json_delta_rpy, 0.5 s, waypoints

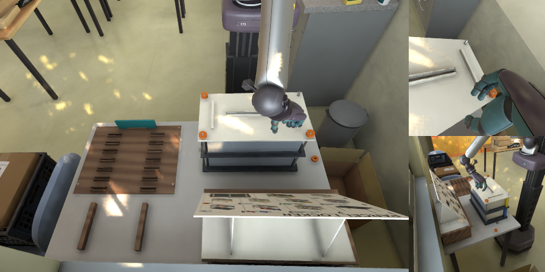R 528 75 294, 0 0 -100, -61 79 0, 36, tips 15 22 124, 24 72 125, 6 72 125, -10 40 66, -22 39 59. Base. Camera 999 -123 917, -57 -6 -82, -3 100 -6

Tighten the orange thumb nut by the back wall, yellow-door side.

{"arm": {"position": {"x": -0.2, "y": 98.2, "z": -14.8}, "rotation": {"roll": 0.0, "pitch": 0.1, "yaw": 49.2}, "thumb": {"thumb_x": 0.1, "thumb_y": 0.1, "thumb_z": 0.0}, "index": {"index_x": 0.0, "index_y": 0.1, "index_z": 0.0}, "middle": {"middle_x": 0.0, "middle_y": -0.1, "middle_z": 0.0}, "ring": {"ring_x": 0.0, "ring_y": 0.0, "ring_z": 0.1}, "little": {"little_x": 0.1, "little_y": 0.0, "little_z": -0.6}}, "base": {"forward": 0.1, "left": 0.1, "turn_left": 0.0}}
